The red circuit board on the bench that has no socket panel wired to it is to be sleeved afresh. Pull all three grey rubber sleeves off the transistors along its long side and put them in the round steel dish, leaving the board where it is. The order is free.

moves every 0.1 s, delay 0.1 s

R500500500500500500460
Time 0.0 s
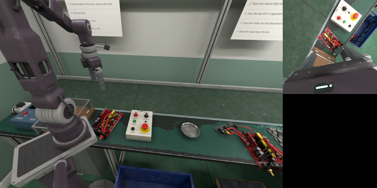C538 R445582379500600500561500421110e431486326

R498505505500499500460
R494513512500497500460
R491524520500494500460
R488533527500491500460
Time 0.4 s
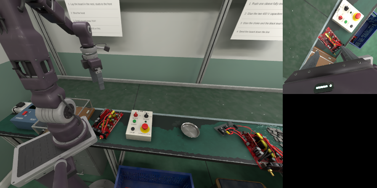C538 R444586382500600500564500423076e431486329

R487540530500488500460
R486546531501486500465
R487550528501484500500
R488552525501483500500
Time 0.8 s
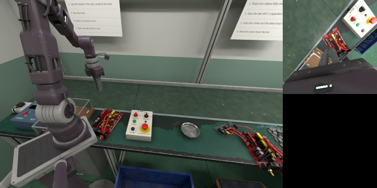C538 R438605394501600499577499436013e431493353

R490554522501484501500
R492557518501484501500
R494556513502486500500
R496551508502489500500
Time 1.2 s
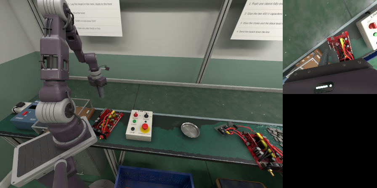C538 R435627402500600499589499454013e429505373

R498542505501492500500
R499533503
R500523502501498500500
R500515501
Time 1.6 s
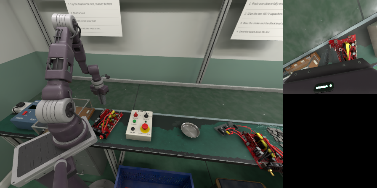C538 R434641403500600499592500461013e427516383

R500508500
hold
hold
R500500500
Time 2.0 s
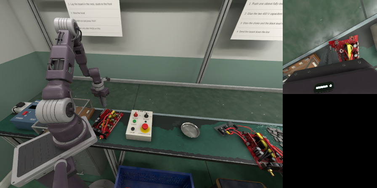C538 R434643403500600500592500461013e426517384

R502503500
R503507501
R503509501
R502510500
R501512500
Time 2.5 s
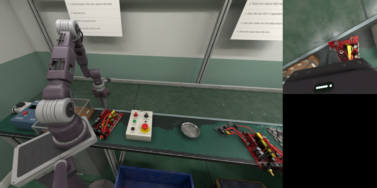C538 R435646403500600500592500461013e427520386

R501515500
R500517500
R500516500
R500514501
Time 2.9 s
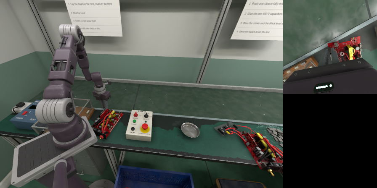C538 R435652403500600500592500461013e426525390

R500511500
R500506500
R500502500
hold
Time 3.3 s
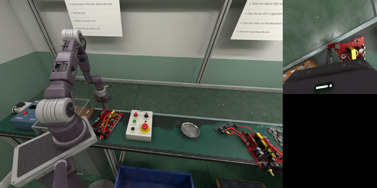C538 R435656403500600500592500461013e425528392

hold
R500500499500500500487
hold
R500500500
hold
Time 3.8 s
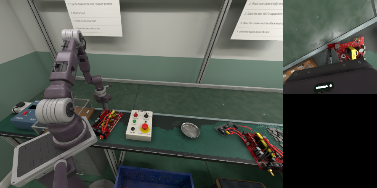C538 R435656403500600500592500461006e425528392

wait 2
R500499500
R500497500
R500496500
R500496500
hold
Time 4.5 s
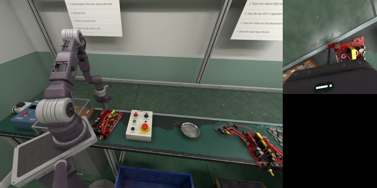C538 R435655403500600500592500461006e425527391

hold
hold
R500499501494500502500
R500499501492500504500
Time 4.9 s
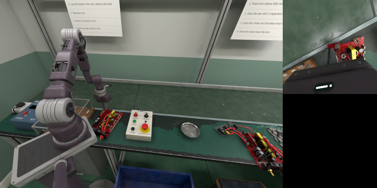C538 R435655403500600500592500461006e425527391

R500499500502500499500
R500499499513500495500
R500498498504500498500
R501499499490500503500
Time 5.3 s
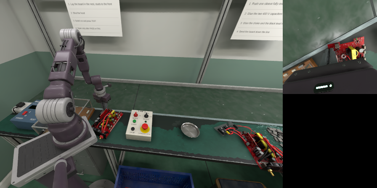C538 R435655403501600503592501461006e423527391

R501499500496500501500
R500498501510500496500
R500498500504500499500
R500498500490500503500
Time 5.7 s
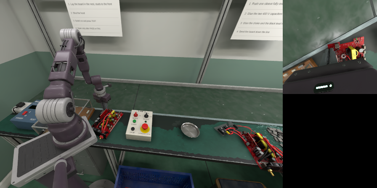C538 R435655403501600503592500461006e423527391

R501498500496500501500
R500498500511500496500
R500498499504500499500
R501498499490500503500
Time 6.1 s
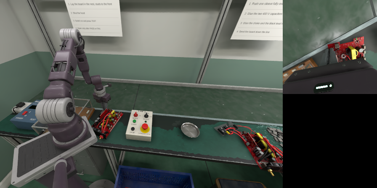C538 R435655403501600503592500461006e423527391

R501499500496500501500
R500498500511500496500
R500498500504500499500
R501498500489500504500e528501502
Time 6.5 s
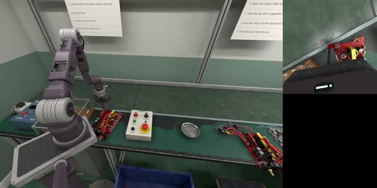C538 R435655403501600503592500461006e423527391

R501499501496500501500
R498498500511500496500
R500498499504499498500
R501498500489500504500
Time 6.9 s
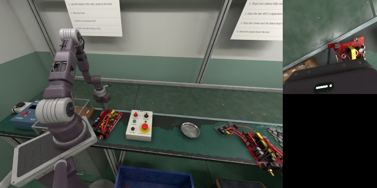C538 R435654403501600503592500461006e423527391

R501499500496500501500
R500498500511500496500
R500498499504500498500
R501499500489500504500
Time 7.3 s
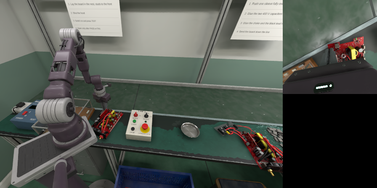C538 R435654403501600505592501461006e424527391

R501499501496500501500
R500498500512500496500
R499498499504500498500
R501498500489500504500
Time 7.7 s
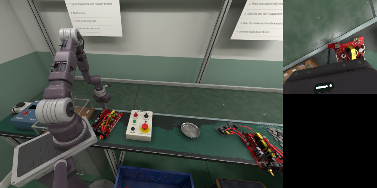C538 R435654403501600503592500461006e423527391

R502498501496500501500
R501498500512500496500
R499498499504500498500
R501498500488500504500e526502503
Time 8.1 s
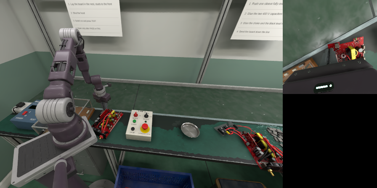C538 R435654403501600504592501461006e423527391

R501498500496500501500
R499498500512500496500
R499498499504499498500
R501499500488500504500
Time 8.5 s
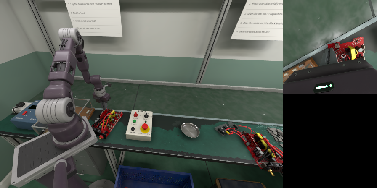C538 R435654403501600504592500461006e422527391

R501499500496500502500
R501498500512500496500
R500498499504500498500
R501498500488500504500
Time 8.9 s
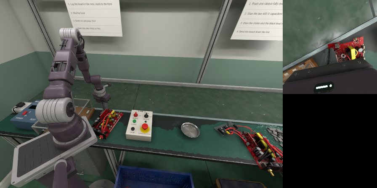C538 R435654403501600504592500461006e423527391

R501499500496500501500
R500497500512500495500
R499498499504499498500
R501498499487500505500e529503504
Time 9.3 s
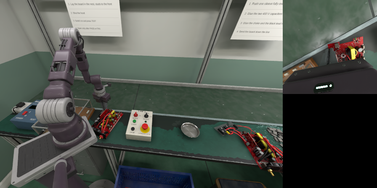C538 R435654403501600504592500461006e422526390

R502498501489500504500
R500497500503500499500
R500498500508500497500
hold
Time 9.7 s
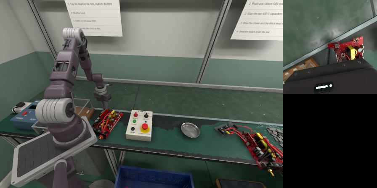C538 R435653403499600500592500461006e426526391

hold
hold
R500500500493499503500
R500499500490499504500
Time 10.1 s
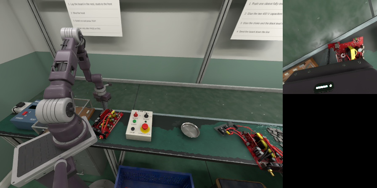C538 R435654403499600497592500461006e427527391

R500499499502500499500
R498498499517500493500
R500498499509500496500
R501498500488500504500e521504504
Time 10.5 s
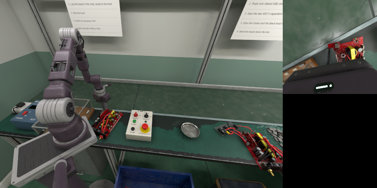C538 R435653403502600506592501461006e424526391

R502499501490500504500
R498498500511500496500
R499498499510500496500
R501498500488500504500
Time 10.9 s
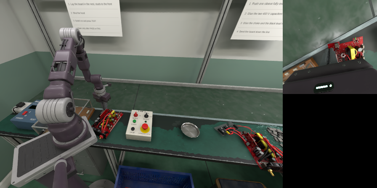C538 R435653403502600506592501461006e421526390

R502498501489500504500
R500498500511500496500
R499498498511500496500
R501498499489500504500e516504503
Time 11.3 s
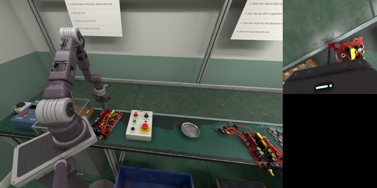C538 R435653403502600506592501461006e422526390

R501498501490500504500e517501503
R499498500511500496500
R499498499510499495500
R501498499488499504500
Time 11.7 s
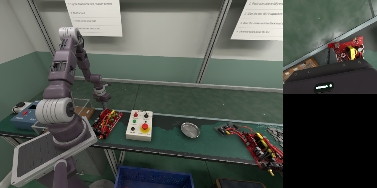C538 R435653403502600506592500461006e421526390

R501499501489500504500
R500498500512500496500
R499498499511500496500
R501498500488500504500
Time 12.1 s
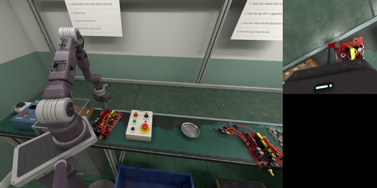C538 R435653403502600507592501461006e422525390

R501498501488500504500
R500497500512500495500
R499498499511500496500
R501498500487500504500
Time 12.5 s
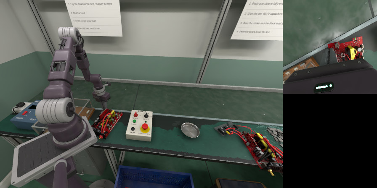C538 R435652403502600507592501461006e421525390

R502499501488500504500
R500498500513500495500
R499498498512500496500
R501497499487499505500e517504504
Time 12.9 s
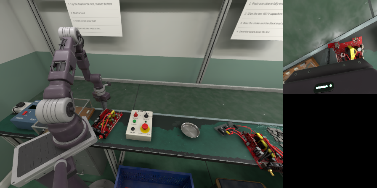C538 R434652403502600507592501461006e421525390

R502498500488500504500e517502503
R498498500513500496500
R498498499512500495500
R501498500487500504500
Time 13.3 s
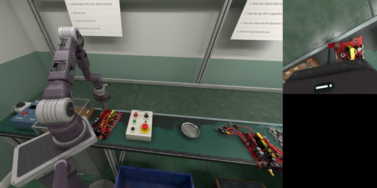C538 R434652403502600507592501461006e421525389

R502498501488500504500
R500497500514500495500
R499497498513500495500
R501498499488499504500e513504504
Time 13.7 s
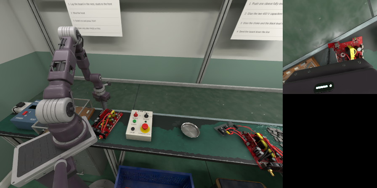C538 R434651403502600508592501461006e421524389

R502499500486500505500
R499498500511500496500
R499497499514500495500
R500497499490499503500
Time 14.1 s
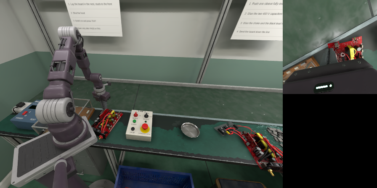C538 R434651403502600507592501461006e421524389

R502499501480500507500
R502498501497500501500
R501498500510500497500
R500497499508500497500
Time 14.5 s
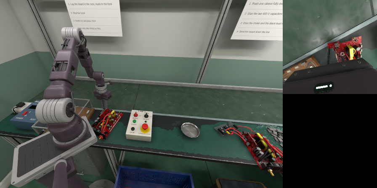C538 R435651403499600499592501461006e425525390

hold
hold
R500500499
R500500499499499500500
R500500500492499503500
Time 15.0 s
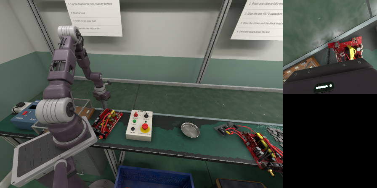C538 R435651403500600500592500461006e424524389

R500500500488500505500
R499499500504500498500
R499498499521500492500
R500497499508500497500
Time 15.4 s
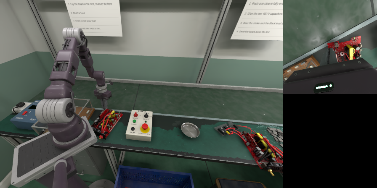C538 R434651403499600499592501461006e422524389

R502498500483500506500e519507506
R502499501491500503500
R499498499517500494500
R499498498512500495500
